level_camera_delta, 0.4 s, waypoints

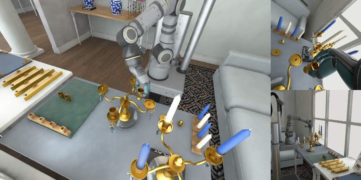R 48 375 378, -4 100 1, 58 2 -81, 24, tips 13 21 104, 20 57 105, 5 58 105. Base. Camera 656, 5 70 71, 100 -7 0

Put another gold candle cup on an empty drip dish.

R555523506500492499485t501510497i499495499m500494498 B500500500
